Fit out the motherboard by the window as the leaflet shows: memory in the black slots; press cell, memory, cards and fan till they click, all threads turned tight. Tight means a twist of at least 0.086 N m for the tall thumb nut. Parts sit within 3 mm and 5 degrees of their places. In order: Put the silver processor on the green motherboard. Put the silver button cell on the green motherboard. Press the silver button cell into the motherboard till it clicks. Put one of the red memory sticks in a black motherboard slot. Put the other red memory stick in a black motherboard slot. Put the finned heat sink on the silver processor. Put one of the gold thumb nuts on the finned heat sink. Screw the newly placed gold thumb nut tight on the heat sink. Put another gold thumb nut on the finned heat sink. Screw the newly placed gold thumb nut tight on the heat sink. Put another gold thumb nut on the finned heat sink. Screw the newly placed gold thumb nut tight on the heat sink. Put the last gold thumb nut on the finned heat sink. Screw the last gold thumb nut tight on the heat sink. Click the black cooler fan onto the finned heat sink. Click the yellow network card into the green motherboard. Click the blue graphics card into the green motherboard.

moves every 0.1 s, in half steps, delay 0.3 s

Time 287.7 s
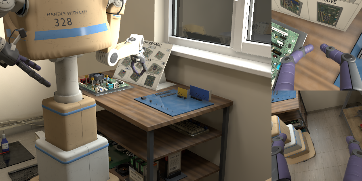C517 R424568515566565539542512410126t500426646i500574647e330516517 L505631760508590543586516452014t500515646i500485646e464587679

L554502476494538506500
L552500478497538508500
L550500478497538508500
L546500478497538510500
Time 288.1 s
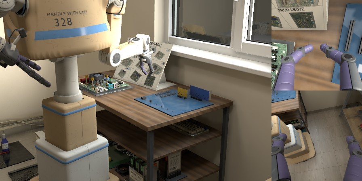C517 R424568515565565539542512410126t500426646i500574647e330516517 L519631753515591538566520427014t500515646i500485646e469588679

L548502476495538510500
L544500478495538510500
L544500478495538510500
L543500481495536510500
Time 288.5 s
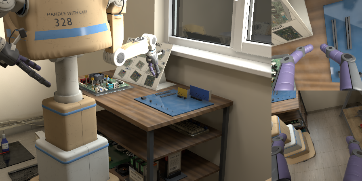C517 R424568515565565539542512410126t500426646i500574647e330516517 L529631748518593532542522412014t500515646i500485646e474588682

L539502481495536510500
L538502479495536510500
L538500479495536512500
L537502481495536512500
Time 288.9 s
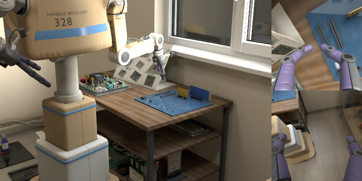C517 R424568515565565539542512410126t500426646i500574647e330516517 L538632743517596524515521403014t500515646i500485646e480587684

L535502481495538512500
L533502481495538510500
L531502482495536510500
L529502482493536511500
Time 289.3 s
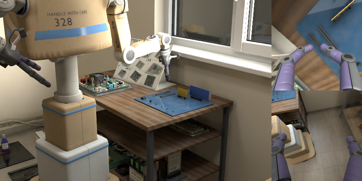C517 R424568515565565539542512410126t500426646i500574647e330516517 L546633738515597517490519402014t500515646i500485646e485586686

L527502484493536511500
L527502484495538510500
L525502484495536508500
L525502484494536506500
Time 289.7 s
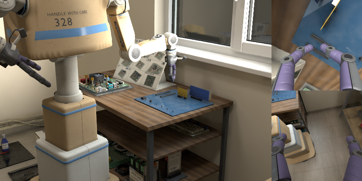C517 R424568515565565539542512410126t500426646i500574647e330516517 L553634733509599509460512409014t500515646i500485646e495584689

L523504484494538506500
L521504484494538506500
L517502487496534506500
L513504489496528506500
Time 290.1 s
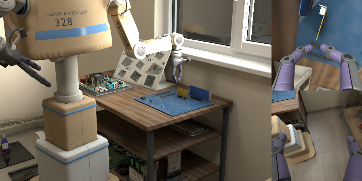C517 R424568515565565539542512410126t500426646i500574647e330516517 L558635730505600504436506423014t500515646i500485646e501581691

L510510493496520504500
L504516498498510500500
L500512500
hold
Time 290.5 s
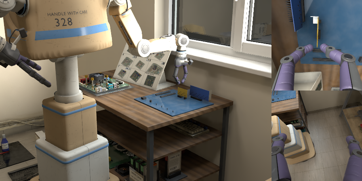C517 R424568515565565539542512410126t500426646i500574647e330516517 L562636727500600501420500440014t500515646i500485646e505579692

L498498500500500500500
hold
L500500502
L498508502
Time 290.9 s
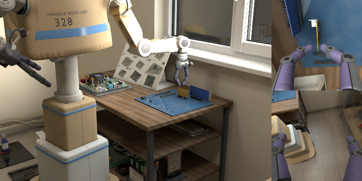C517 R424568515565565539542512410126t500426646i500574647e330516517 L562638726500600500418500443014t500515646i500485646e504579693

L496518502
L496522502
L498520502
L498516500
L498514500e501496510
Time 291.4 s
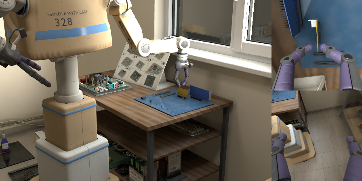C517 R424568515565565539542512410126t500426646i500574647e330516517 L562641726500600500418500443014t500515646i500485646e504579693

L498508500
hold
hold
hold
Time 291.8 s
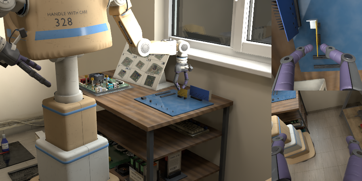C517 R424568515565565539542512410126t500426646i500574647e330515517 L562645726500600500418500443014t500515646i500485646e504578695

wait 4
Lt500495500i500505500
hold
Lt500495500i500505500
Lt500495500i500505500
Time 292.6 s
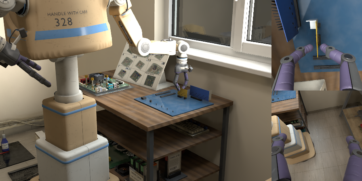C517 R424568515565565539542512410126t500426646i500574647e330516517 L562645726500600500418500443012t500514646i500486646e504579695

Lt500495500i500505500
Lt500499500i500505500
Lt500496498i500505498
L498498502t500484492i500521488
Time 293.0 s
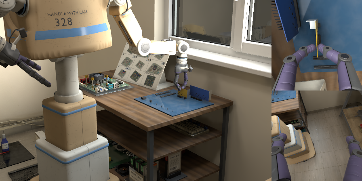C517 R424568515565565539542512410126t500426646i500574647e330516517 L562645726500600500418500443000t500509647i500492647e504579695

L498494502t500473483i500535474
L498486502t500469479i500540467
L500480502
L500480500i500541467
L500474500
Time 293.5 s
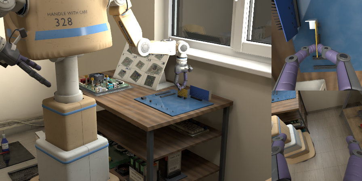C517 R424568515565565539542512410126t500426646i500574647e330516517 L562645726500600500418500443000t500506645i500495645e504579695

L498466500
L498470502
L498484502
hold
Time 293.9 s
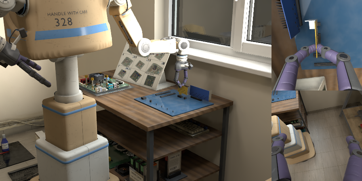C517 R424568515565565539542512410126t500426646i500574647e330516517 L562640726500600500418500443000t500506645i500495645e504579693

hold
L492496503504502500500
L484496505510504499500
L475498510518506501500
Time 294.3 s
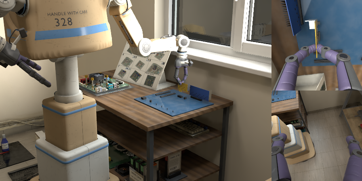C517 R424568515565565539542512410126t500426646i500574647e330515517 L562637726500600500418500443000t500506645i500495645e505579693

L465498515524508500500
L450496522530510498500
L434498527534512495500
L419498536534512493500
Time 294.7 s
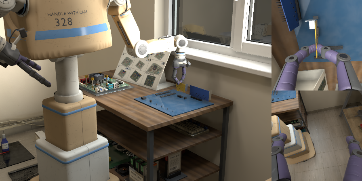C517 R424568515565565539542512410126t500426646i500574647e330515517 L557637729500599512416507446000t500506645i500495645e498582693

L409498545529512490500
L404496554525512488500
L404496556519510486500
L402498558513508485500
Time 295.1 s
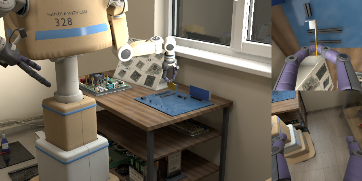C517 R424568515565565539542512410126t500426646i500574647e330516517 L542636737507593535413523457000t500506645i500495645e474584698

L404498560507506485500e396466502
L405496562501504486500e417472488
L407496563497502486500
L407498565493500489500
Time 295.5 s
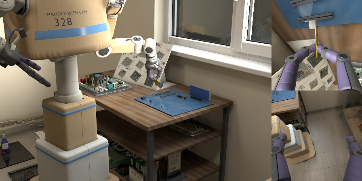C517 R424568515566565539542512410126t500426646i500574647e330516517 L522636749519588544413536466000t500506645i500495645e449578702

L407498567487498491500
L413498567482498495500
L413496569478496500500
L415496571474492504500
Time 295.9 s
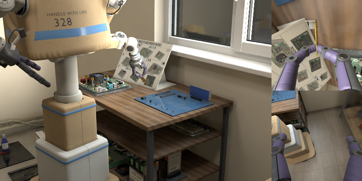C517 R424568515566565539542512410126t500426646i500574647e330516517 L502635762527588540416542464000t500506645i500495645e437572701

L417496571471488510500
L429496564469488516500
L442494557469488518500
L457496545473488518500
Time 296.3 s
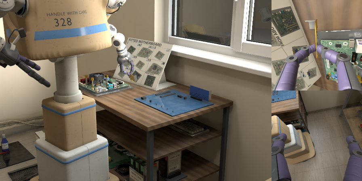C517 R424568515566565539542512410126t500426646i500574647e330516517 L484635776523594525418533453000t500506645i500495645e436561716

L469498535477490518500
L481510518487492513500
L492520507495496508500
L496516502
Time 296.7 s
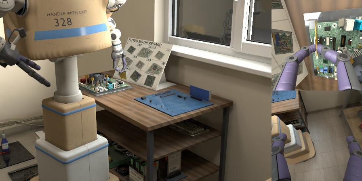C517 R424568516566565539542512410126t500426646i500574647e330516517 L474635786511599507420513442000t500505645i500495645e450549734

hold
L500500500
hold
hold
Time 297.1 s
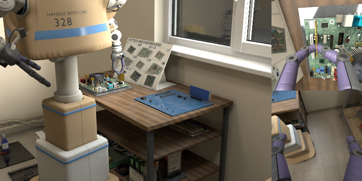C517 R424568516566565539542512410126t500426646i500574647e330516517 L472638787507600505420509440000t500505645i500495645e455548736

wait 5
L504498498
hold
hold
hold
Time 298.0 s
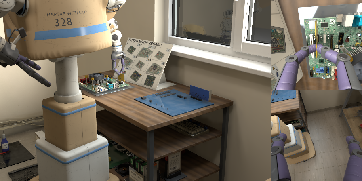C517 R424568516566565539542512410126t500426646i500574647e330516517 L472638787507600505420508440000t500505645i500495645e455548736

L502506502498500500500
L502510504498498500500
L502510504
L500508502
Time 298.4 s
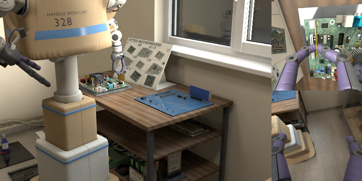C517 R424568515566565539542512410126t500426646i500574647e330516517 L473638786507600504420508440000t500505645i500495645e456548737

hold
hold
L498502498
hold
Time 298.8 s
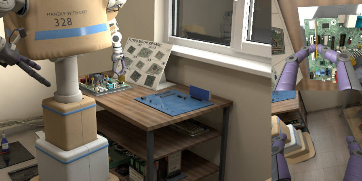C517 R424568515566565539542512410126t500426646i500574647e330516517 L473640787507600504421508440000t500505645i500495645e459548737

Lt500472481i500541466
L498502498
hold
hold
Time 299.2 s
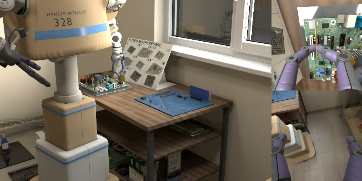C517 R424568515566565539542512410126t500426646i500574647e330516517 L473640787507600504421508440000t500505645i500495645e458548737

L500502500
L502502502
L502504502
L500506500
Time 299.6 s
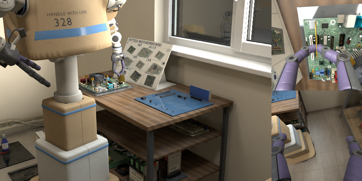C517 R424568515566565539542512410126t500426646i500574647e330516517 L472640787507600504421508440000t500505645i500495645e458548737

L500508500
L500510500
hold
hold
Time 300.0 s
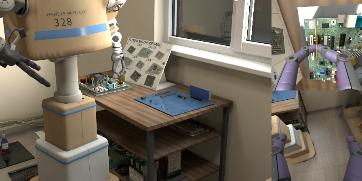C517 R424568515566565539542512410126t500426646i500574647e330516517 L473640787507600504421508440000t500505645i500495645e459548737

L500500500
L500492500
L500486500
L500480500
L500484498
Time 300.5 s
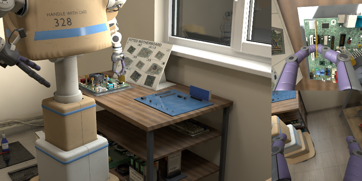C517 R424568515566565539542512410126t500426646i500574647e330516517 L473640787507600504421508440000t500505645i500495645e458548737

hold
hold
hold
hold
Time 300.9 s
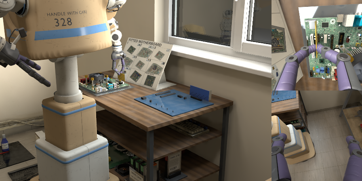C517 R424568516566565539542512410126t500426646i500574647e330516517 L473638787507600504421508440000t500505645i500495645e456547737

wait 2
L502504500498500502500
L504510500
L504510502
L502508500
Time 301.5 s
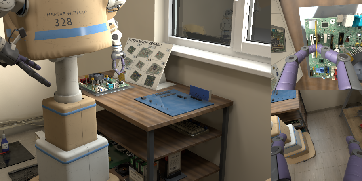C517 R424568515566565539542512410126t500426646i500574647e330516517 L472638787506600504421507440000t500505645i500495645e457547737

L500506500
L500504500
L500502498
hold
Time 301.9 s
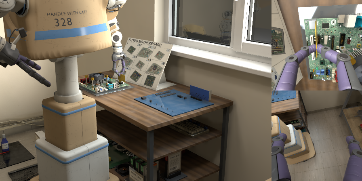C517 R424568516566565539542512410126t500426646i500574647e330516517 L473640787506600503421507440000t500505645i500495645e460547738

hold
L498502498
hold
L498502496
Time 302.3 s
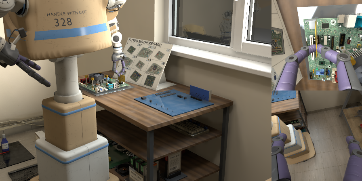C517 R424568515566565539542512410126t500426646i500574647e330516517 L473640787506600504421507440000t500505645i500495645e460547738

hold
hold
L502502500
L502502502498500502500
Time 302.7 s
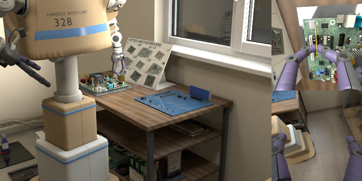C517 R424568515566565539542512410126t500426646i500574647e330516517 L472640787506600504421507440000t500505645i500495645e459548738

L502504502
L502506500
L502508500500500500500
L500510498
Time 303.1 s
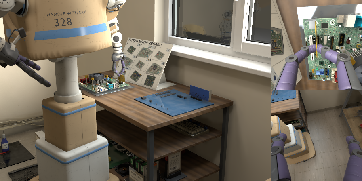C517 R424568515566565539542512410126t500426646i500574647e330516517 L473640787505600503420506440000t500505645i500495645e462547738

hold
hold
L502510500
hold
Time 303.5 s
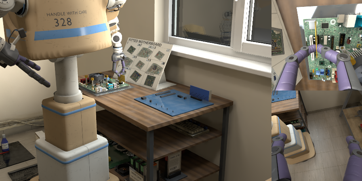C517 R424568515566565539542512410126t500426646i500574647e330516517 L473640787505600503420506440000t500505645i500495645e462547738

hold
L500502498
L500494498
L500486500
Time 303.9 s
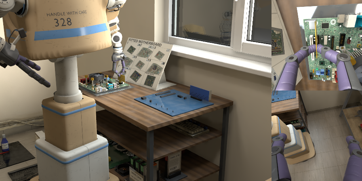C517 R424568515566565539542512410126t500426646i500574647e330516517 L473640787505600503420506440000t500505645i500495645e462547739

L500480500
L500484498
hold
hold
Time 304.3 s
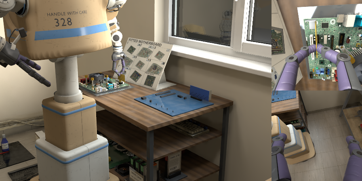C517 R424568516566565539542512410126t500426646i500574647e330516517 L473638787505600503420506440000t500506645i500495645e459547738

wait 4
L502504500
L504510502498500502500
L504510502
L502506500
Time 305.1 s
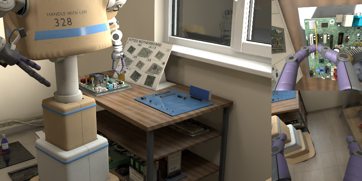C517 R424568516566565539542512410126t500426646i500574647e330516517 L473638787505600503420506440000t500506645i500495645e459546738

L500506498
L498504500
L500502500
L500502498
